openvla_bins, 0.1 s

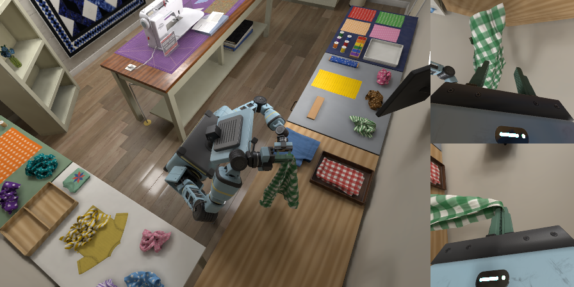R 299 62 985, 100 -2 5, 3 -60 -80, 2. L 431 109 1514, -6 90 -44, 98 -3 -18, 55. Base. Camera 1576, -8 -56 -82

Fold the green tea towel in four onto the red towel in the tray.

128 128 128 128 128 128 9 128 128 128 128 128 128 127 128 128 128
